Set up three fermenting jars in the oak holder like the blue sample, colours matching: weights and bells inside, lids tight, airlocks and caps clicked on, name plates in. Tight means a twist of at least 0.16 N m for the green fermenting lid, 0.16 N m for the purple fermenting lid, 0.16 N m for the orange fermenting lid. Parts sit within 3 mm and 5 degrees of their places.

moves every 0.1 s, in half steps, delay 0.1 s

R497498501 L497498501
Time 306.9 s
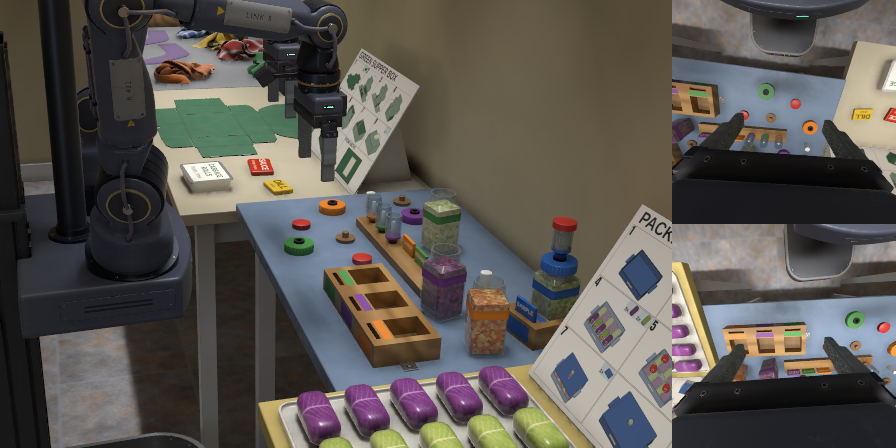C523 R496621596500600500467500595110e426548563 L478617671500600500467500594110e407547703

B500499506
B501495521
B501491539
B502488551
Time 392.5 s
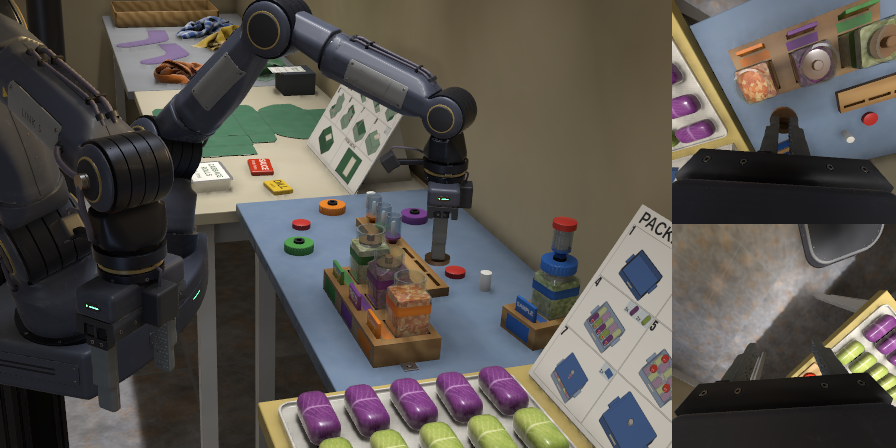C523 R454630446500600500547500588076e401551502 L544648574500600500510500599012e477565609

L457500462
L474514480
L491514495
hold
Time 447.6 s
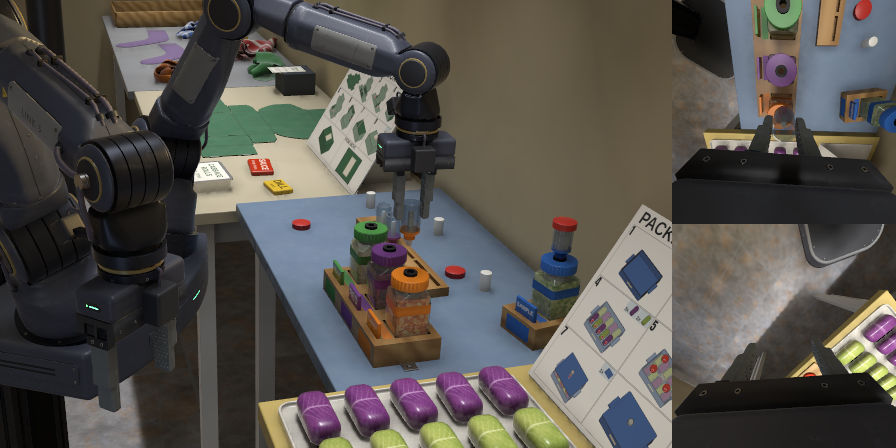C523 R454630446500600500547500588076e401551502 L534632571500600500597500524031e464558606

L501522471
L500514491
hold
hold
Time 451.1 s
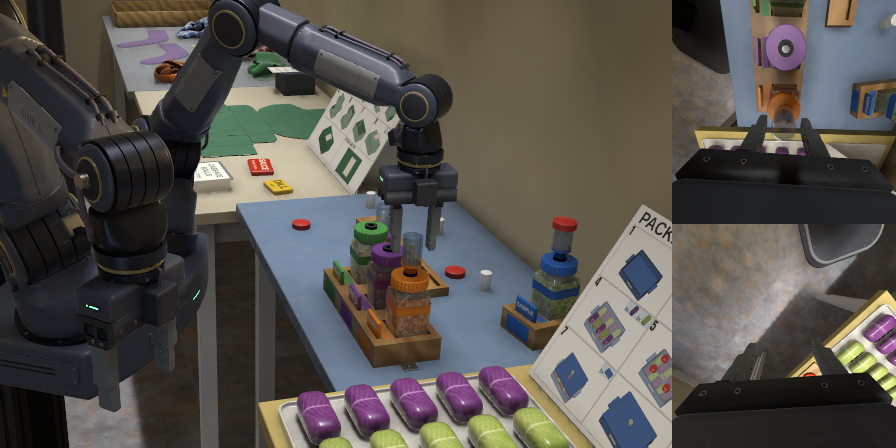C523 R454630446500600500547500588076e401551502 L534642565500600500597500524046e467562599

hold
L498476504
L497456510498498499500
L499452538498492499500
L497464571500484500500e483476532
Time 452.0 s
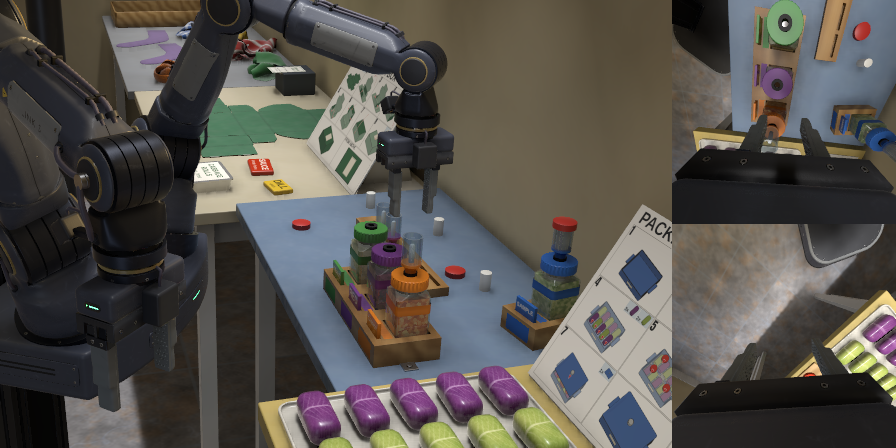C523 R454630446500600500547500588076e401551502 L534633583500600499593500536046e463555610

L497520602500480500500e495488536
L499522603500480500500
L498524605500480500500
L498526605500480500500
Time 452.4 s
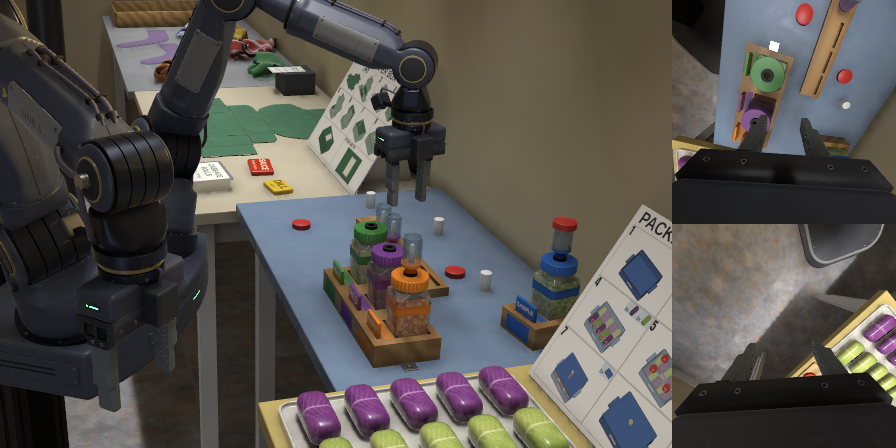C523 R454630446500600500547500588076e401551502 L534638606500600500587500550046e462552619

L499530603500480500500
L499530598503480499500
L499532598503480499500e516506522
L496534599500480500500e520508522
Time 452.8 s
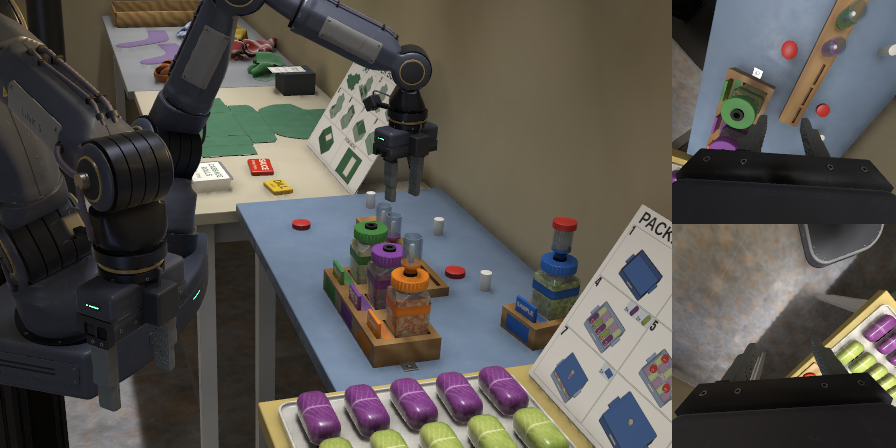C523 R454630447500600500547500588076e401551502 L534644628500600500578500563046e463552627

L498538596500480500500e527512523
L499540594500480500500e530516525
L498544587500482500500e534520522
L499546576501482498500
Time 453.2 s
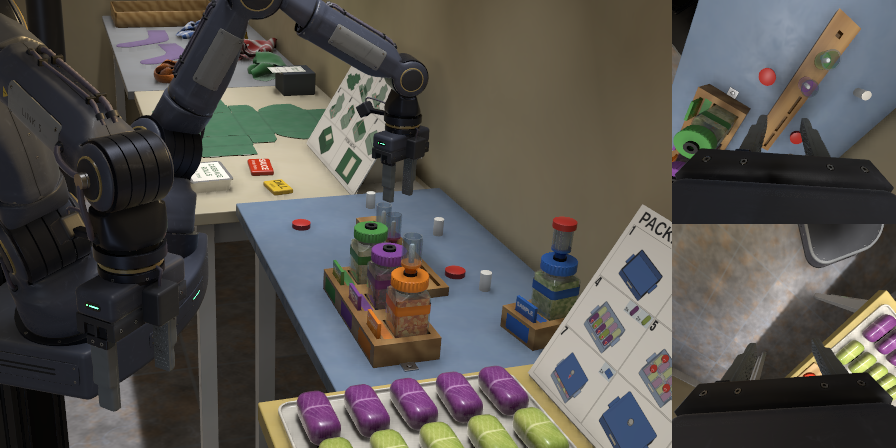C523 R454630447500600500547500588076e401551502 L534653649500600500567500574046e469554632

L499542554501486498500
L499532529500492500500
L496516512
L498504504
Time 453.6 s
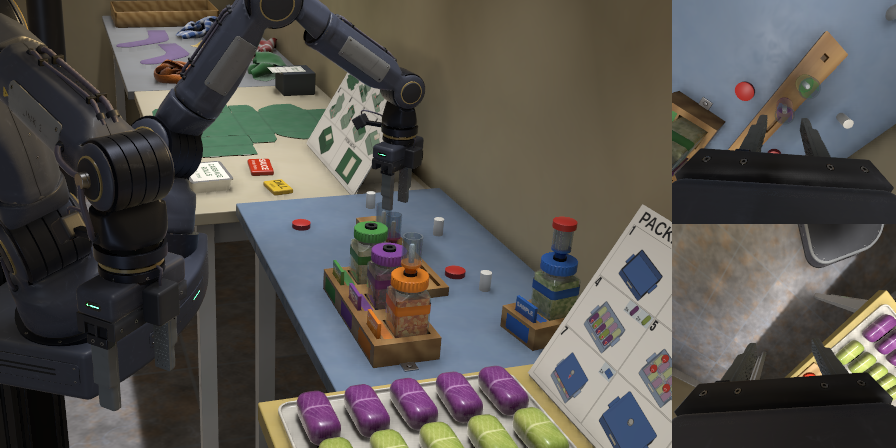C523 R454630447500600500547500588076e401551502 L534662661500600500560500580046e475558636

hold
hold
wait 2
L498498499
L499498497
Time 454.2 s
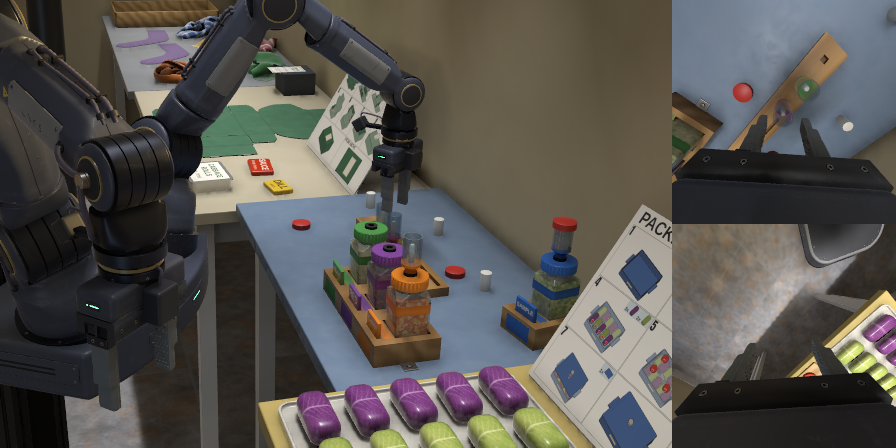C523 R454630447500600500547500588076e401551502 L534662661500600500559500580046e475559636

hold
hold
hold
L497510501
L497522501
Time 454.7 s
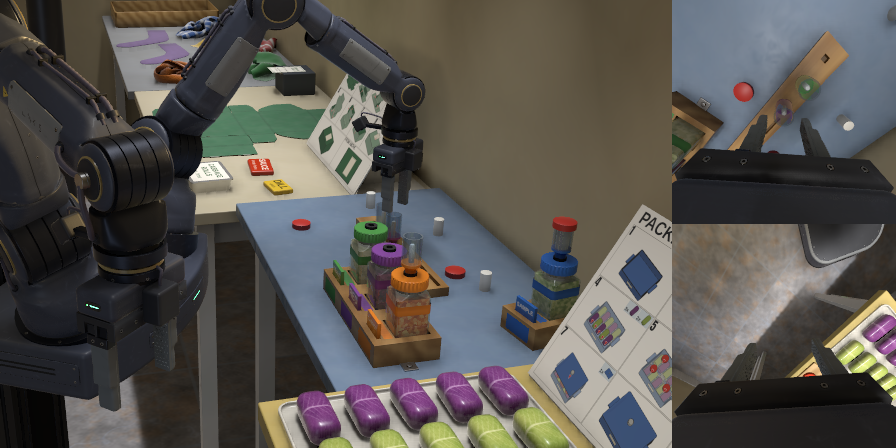C523 R454630447500600500547500588076e401551502 L534662660500600500559500580046e475558636

L497532501
L497536501
L499532502
L499526502
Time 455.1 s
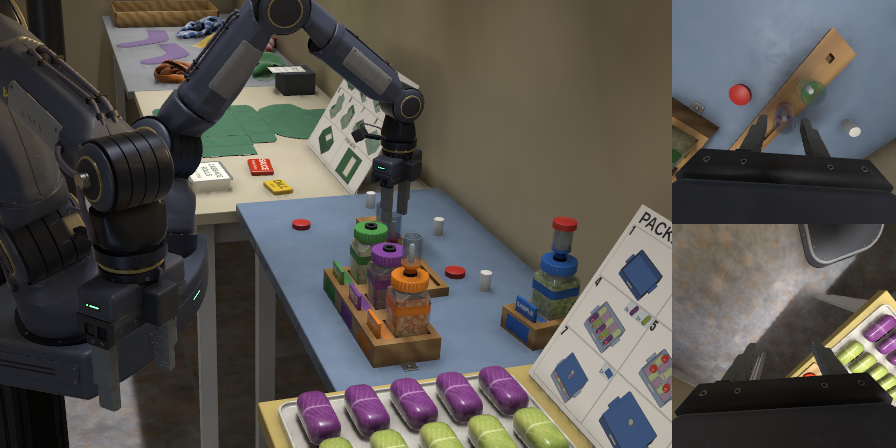C523 R454630447500600500547500588076e401551502 L534669660500600500559500581046e478561636

hold
L497502501
hold
L499500502500500500474
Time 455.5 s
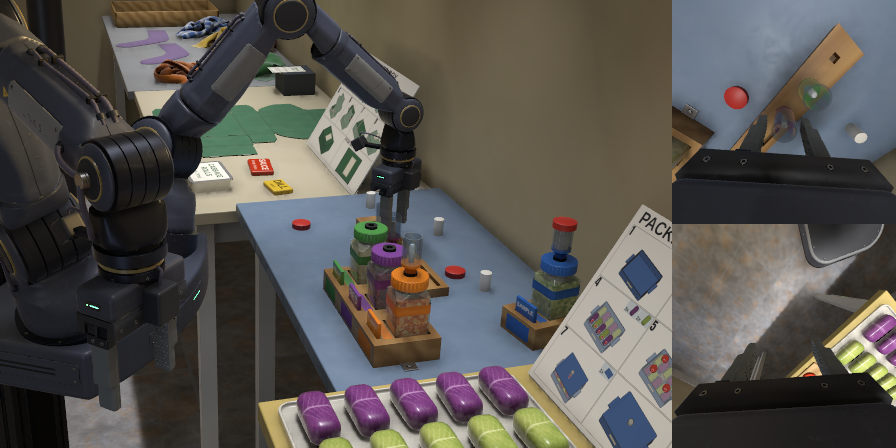C523 R454630447500600500547500588076e401551502 L534672660500600500559500580046e480562636

hold
hold
hold
hold
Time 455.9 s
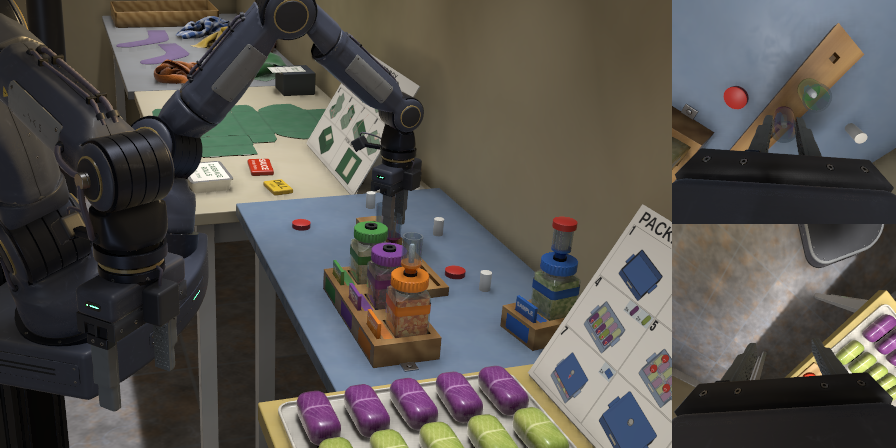C523 R454630447500600500547500588076e401551502 L534672661500600500559500580031e480562636

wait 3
L498474499
L497450494
L496434469e463472481
L494428443e455468470
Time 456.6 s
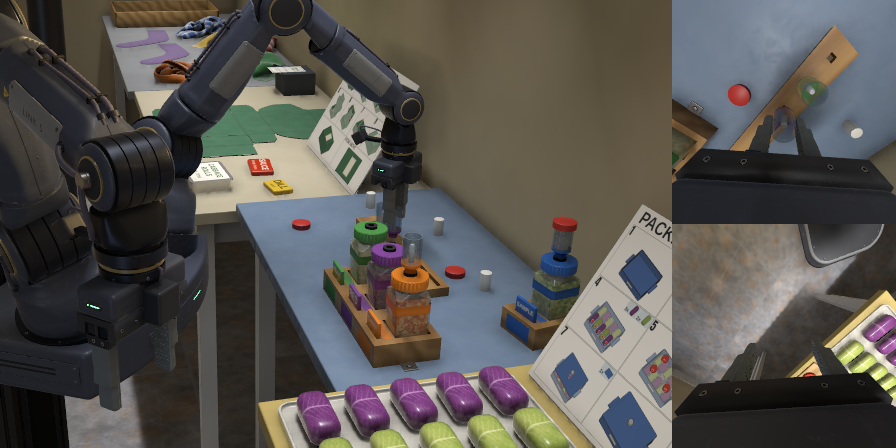C523 R454630447500600500547500588076e401551502 L534667660500600500559500580030e477560636

L491430421e451470468
L490434414e453474469
L490440410e457478469
L490444410e461482471
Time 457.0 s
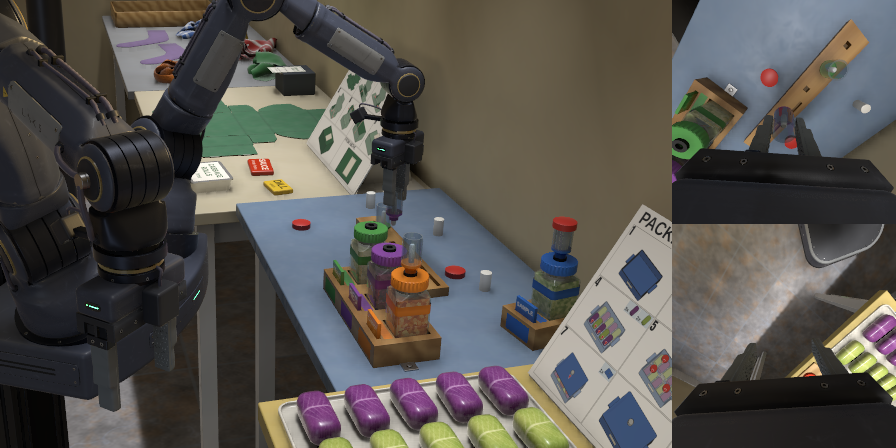C523 R454630447500600500547500588076e401551502 L533652644500600500559500581030e467554630

L490446407e464488470
L490450407
L489454404
L488458401
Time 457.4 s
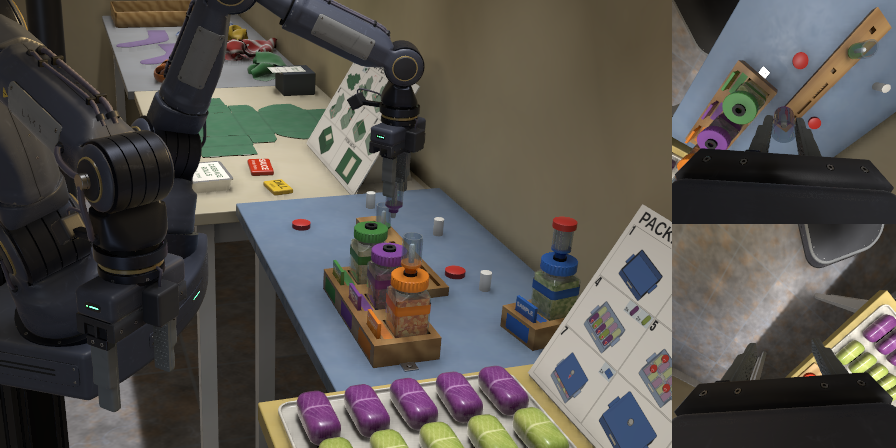C523 R454630447500600500547500588076e401551502 L531641624500600500559500581030e459551623

L489464400
L490470398e488506453
L490484402e493510449
L490500414
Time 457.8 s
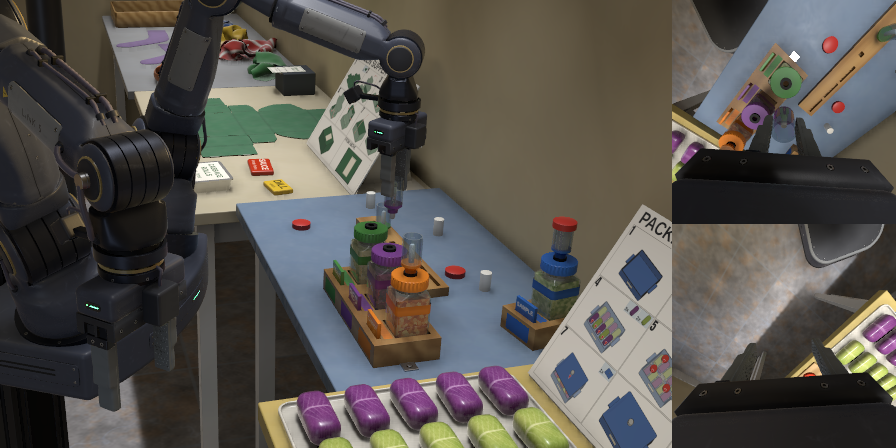C523 R454630447500600500547500588076e401551502 L529633602500600501559500581030e455551615

L494516443
L497526471
L497520492
hold
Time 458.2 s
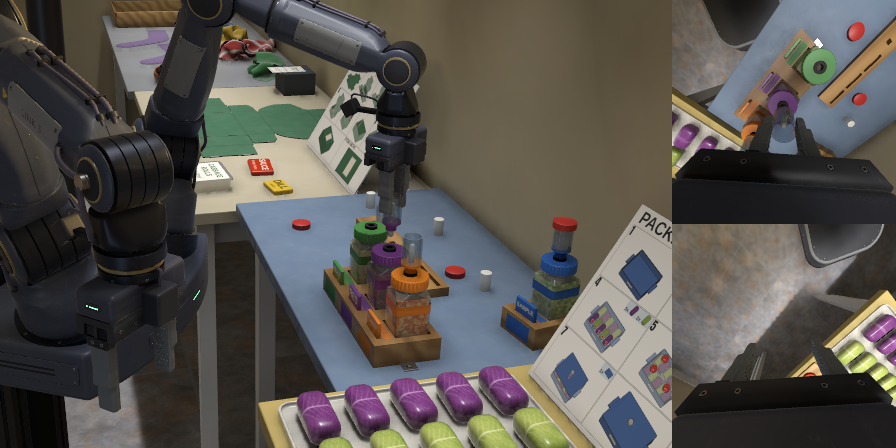C523 R454630446500600500547500588076e401551502 L527636588500600501559500580030e455553608

hold
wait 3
L498498504
L497498505
hold
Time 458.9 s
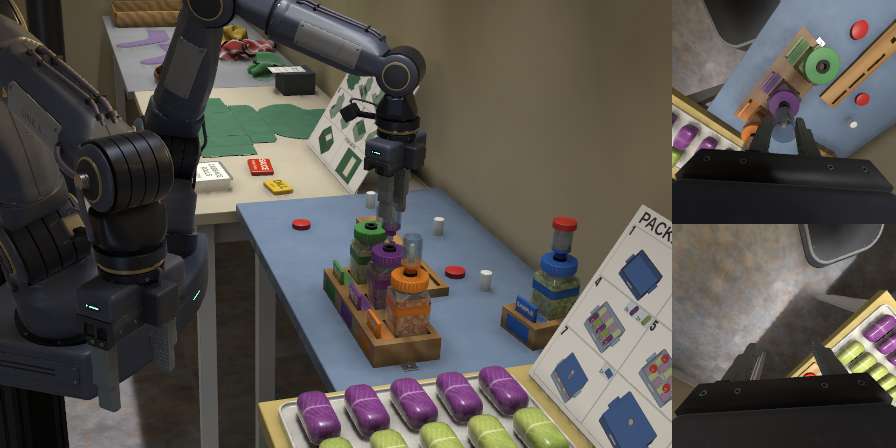C523 R454630446500600500547500588076e401551502 L527636588500600500559500580030e455553607

hold
hold
L499508502
L499518502
L499524502
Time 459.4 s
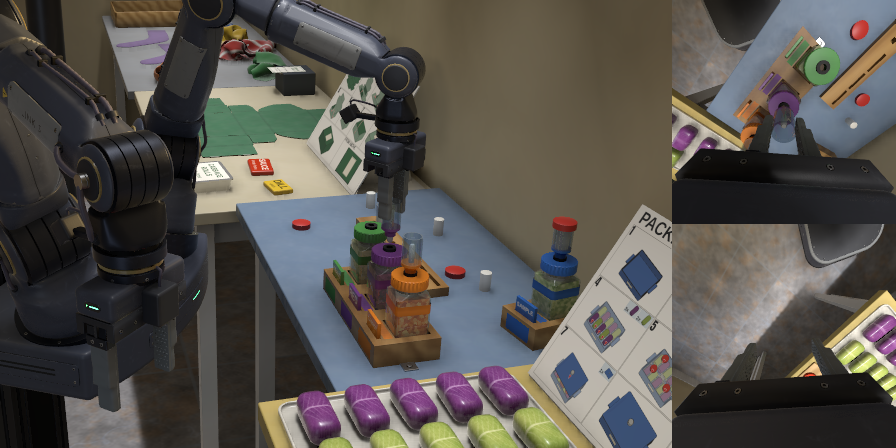C523 R454630446500600500547500588076e401551502 L527638588500600500559500580030e455553608

L498524504
L498524504
L499522502
L499522502
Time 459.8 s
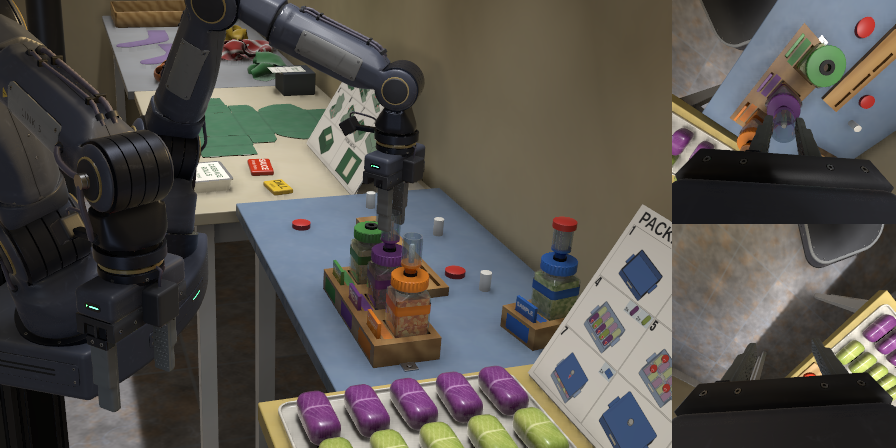C523 R453630446500600500547500588076e401551502 L527642588500600500559500580030e457554607

L499530502
hold
L498530504
hold
hold
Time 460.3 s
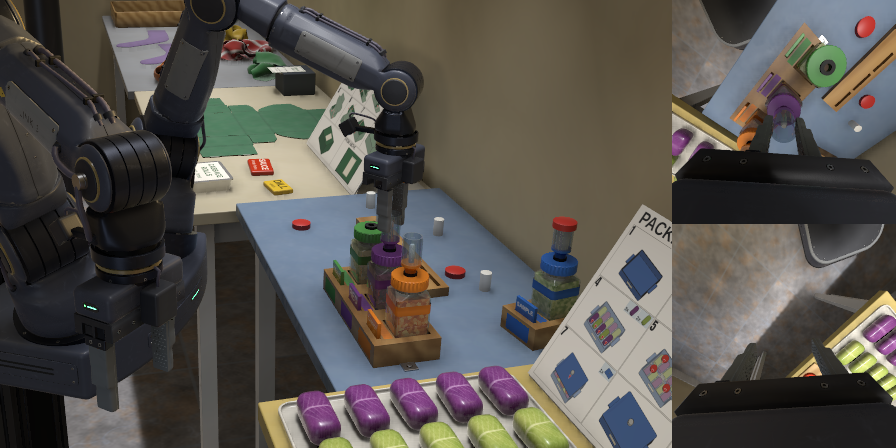C523 R453630446500600500547500588076e401551502 L527642588500600500559500580030e457554606

L498512504
L498498504
L498496504
hold
hold
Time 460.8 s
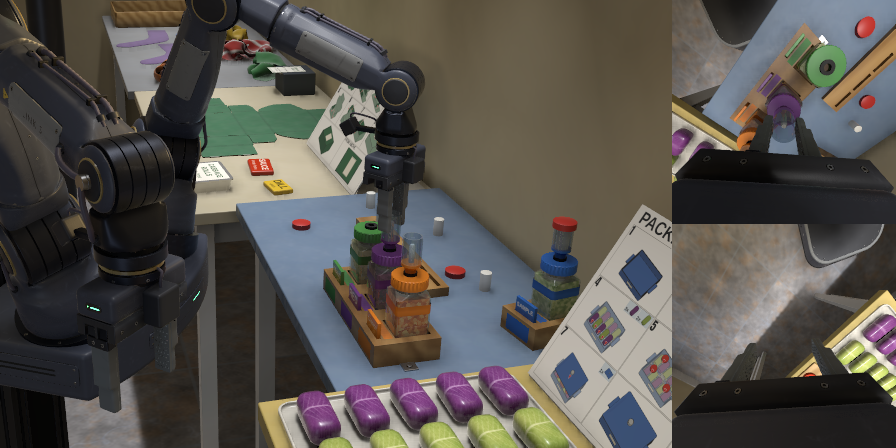C523 R454630446500600500547500588076e401551502 L527642588500600500559500580030e457554607

hold
L499496502500500500516
hold
hold
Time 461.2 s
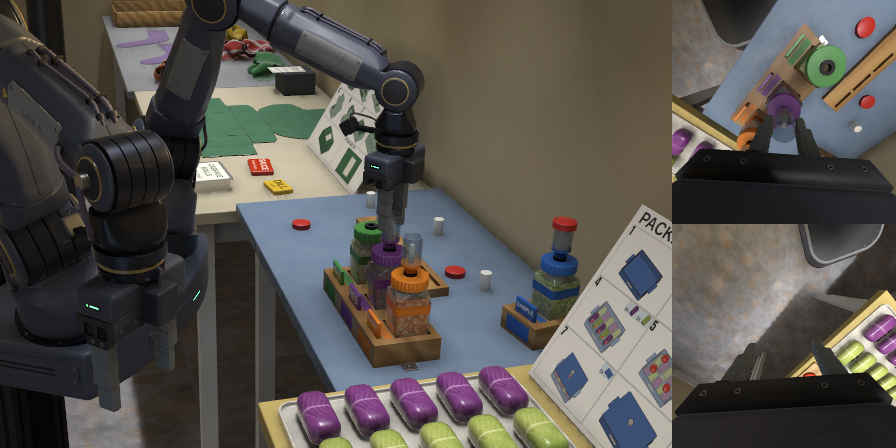C523 R454630446500600500547500588076e401551502 L527642588500600500559500580030e457554607

hold
hold
hold
L498476504
L498454508500498500500e487492507
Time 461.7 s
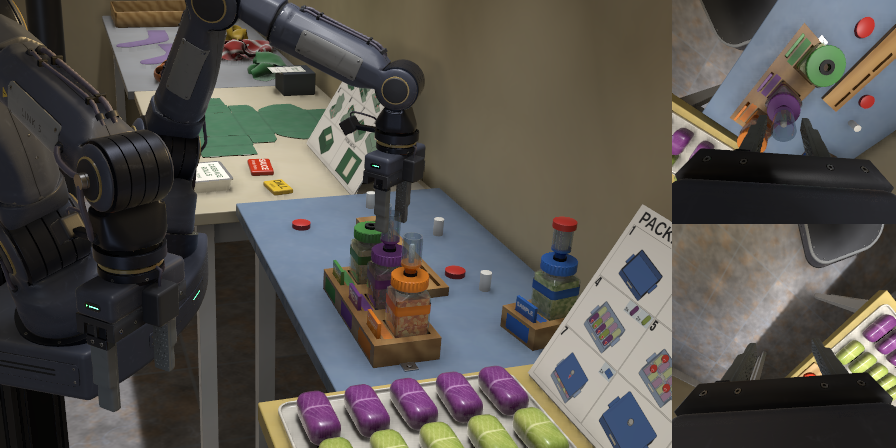C523 R454630446500600500547500588076e401551502 L527642588500600500559500580046e457554607

L499452540498494499500e485486521
L500462574498490499500
L501484598500488500500
L503500607500486500500
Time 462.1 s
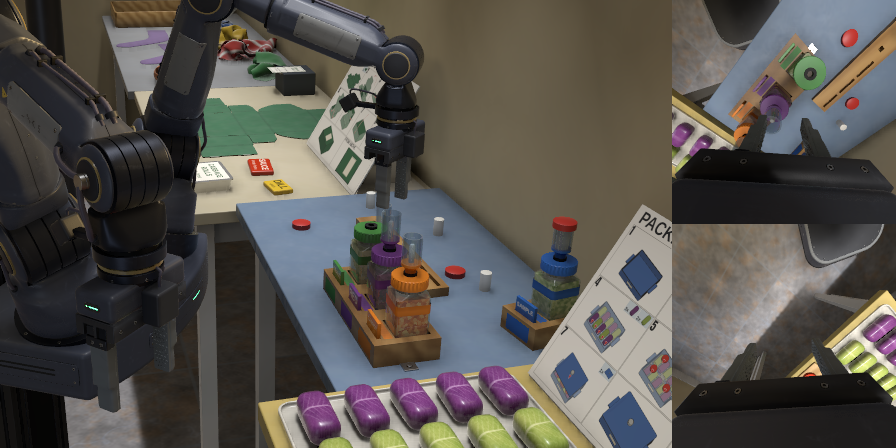C523 R454630446500600500547500588076e401551502 L527633596500600500556500583046e454551612

L501512611500486500500
L500518608502486501500
L501522606502486501500e512500529
L501524606500488500500e515502528
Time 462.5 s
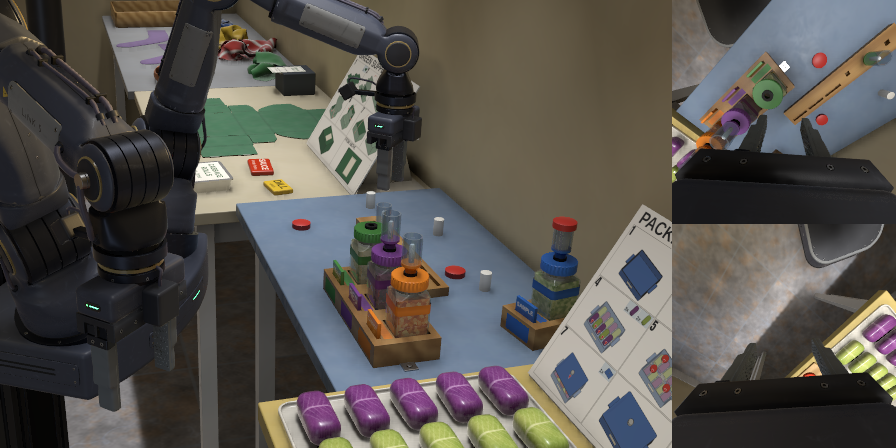C523 R454630447500600500547500588076e401551502 L528635619500600500547500588046e455549623

L500526604500488500500
L502530605501486498500
L501534602501486498500
L501538602500486500500
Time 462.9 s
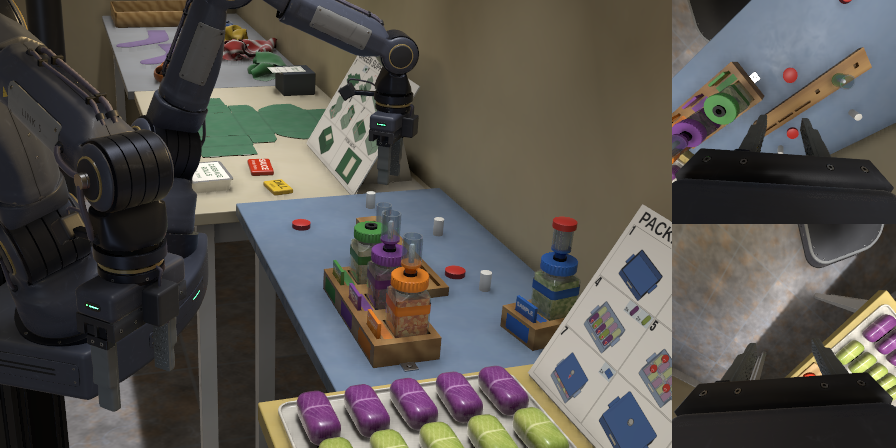C523 R454630447500600500547500588076e401551502 L529641641500600500538500592046e459550629

L500542599500486500500
L502548596501486498500e546524519
L501556586501488498500
L501560572500488500500
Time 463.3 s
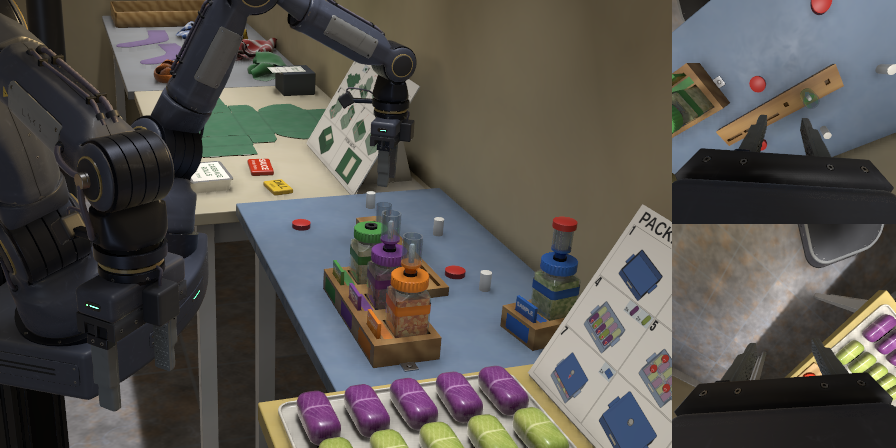C523 R454630447500600500547500588076e401551502 L530650663500600500528500596046e467553635

L500552547500490500500
L500536522
L496520507
L497506501500498500500
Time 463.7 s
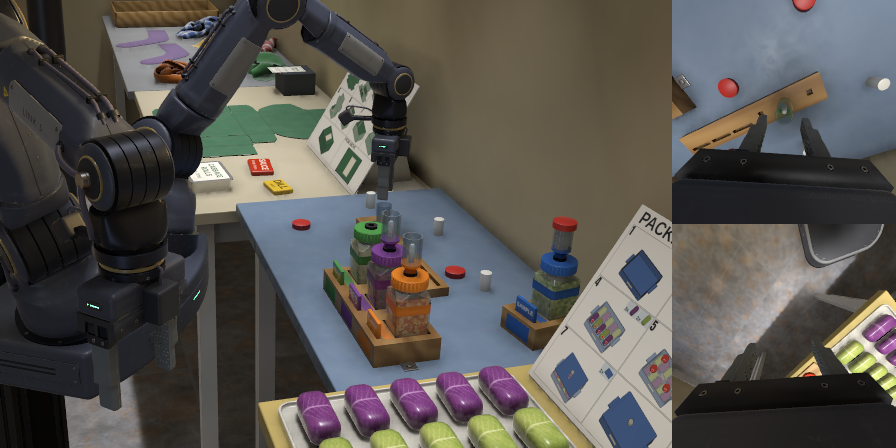C523 R454630447500600500547500588076e401551502 L530662674500600500522500598046e475559639

hold
hold
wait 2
L498498499
hold
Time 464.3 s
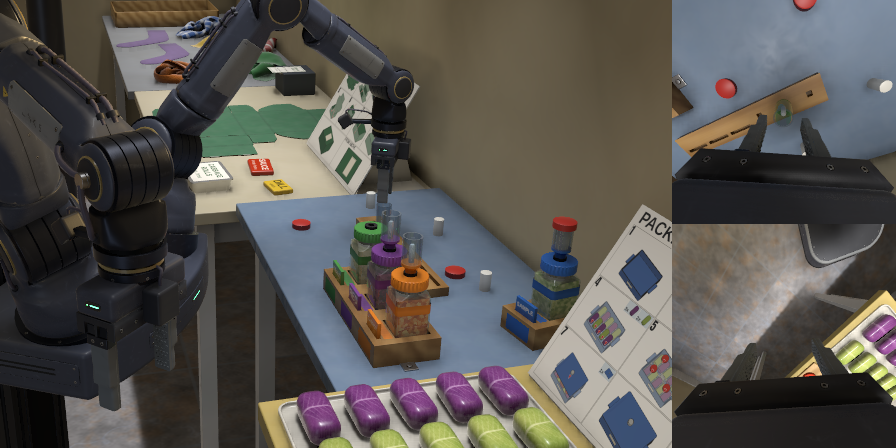C523 R454630447500600500547500588076e401551502 L530662674500600500521500598046e476559639

L498498499
hold
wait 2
L497510501
L499522502
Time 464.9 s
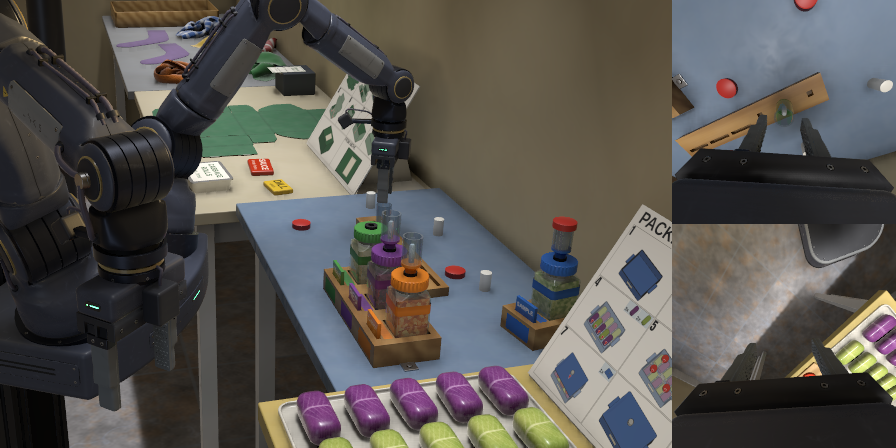C523 R454630447500600500547500588076e401551502 L530662674500600500521500598046e476559639

L499532502
L499536502
L498532499
L497526501
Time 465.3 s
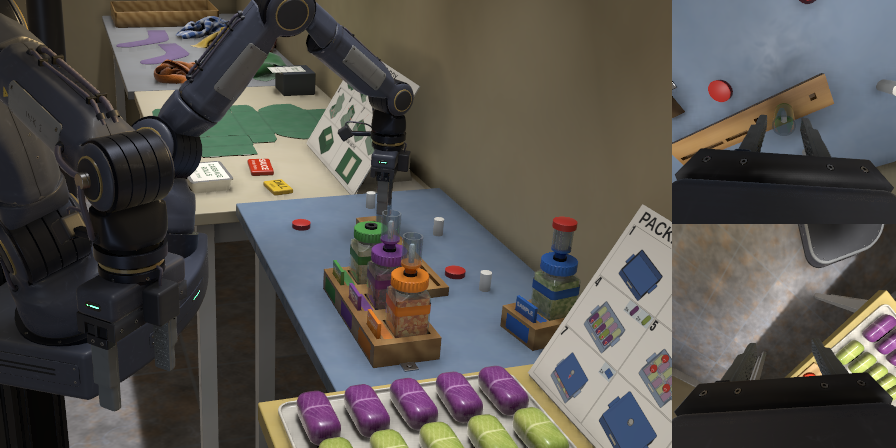C523 R454630447500600500547500588076e401551502 L530670674500600499521501598046e479562639

L499514502
hold
hold
L497498501501500498474
hold
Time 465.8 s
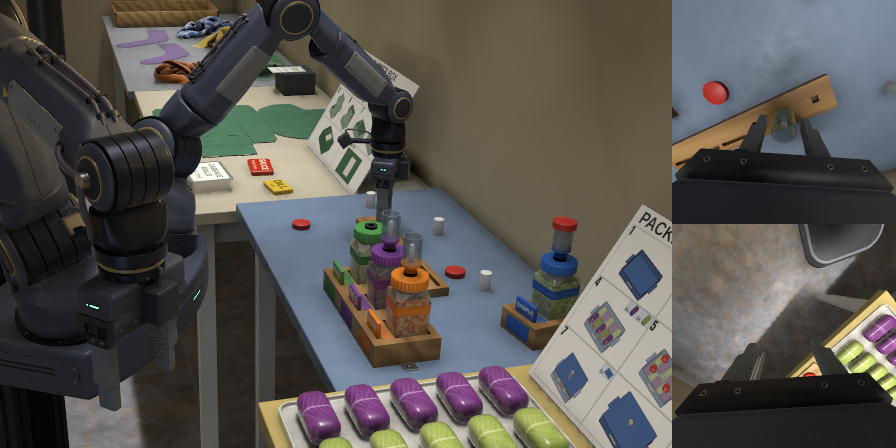C523 R454630447500600500547500588076e401551502 L530672674500600500521500598046e481563639

L497498501500500500500
hold
hold
hold
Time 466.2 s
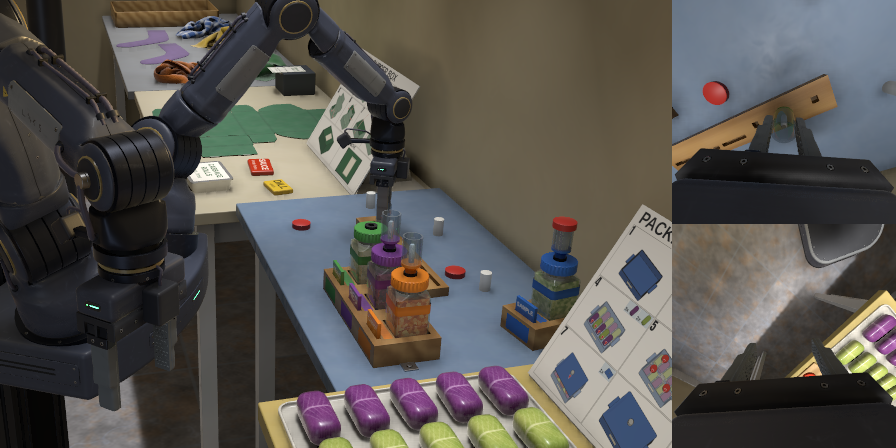C523 R454630447500600500547500588076e401551502 L530672674500600500521500598030e481563639

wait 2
L498476499
L498452495
L494434468e461470475
L490430441e451464464
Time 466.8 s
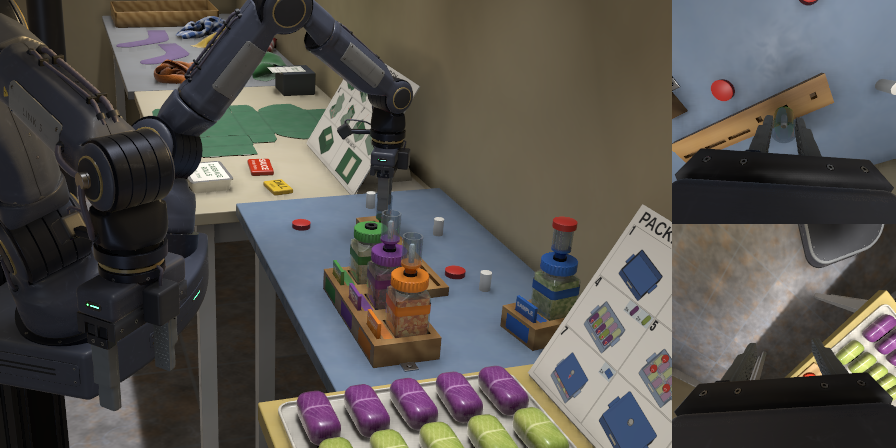C523 R454630447500600500547500588076e401551502 L530666672500600500521500598030e478561639

L487432421e445464463
L484440413e445468467
L484444409e445474467
L484448409e450478470
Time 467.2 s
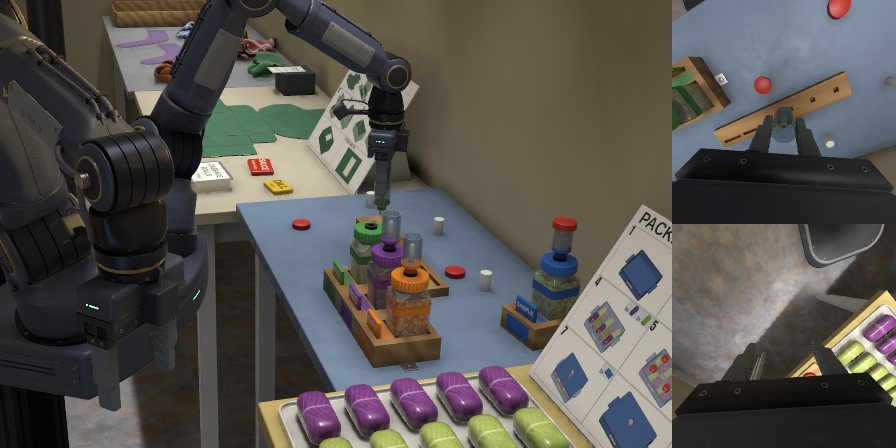C523 R454630447500600500547500588076e401551502 L527652655500600500521500598030e466553632

L484452409e454482472
L484452404e457484471
L482456403e461490471
L484460404e466494469
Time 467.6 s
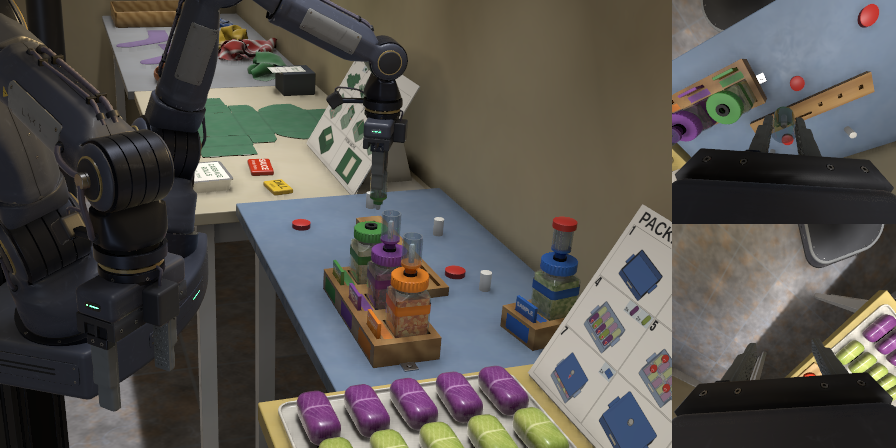C523 R454630447500600500547500588076e401551502 L524641634500600500521500598030e455548625

L483468406e472498467
L485476411
L488494435
L492508462
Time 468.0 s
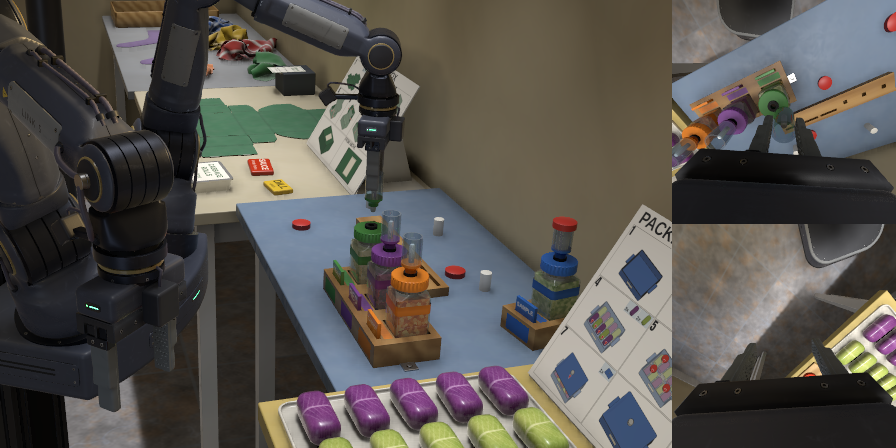C523 R454630446500600500547500588076e401551502 L521635614500600500521499598030e448548618

L495508484
L497502496
hold
hold
hold
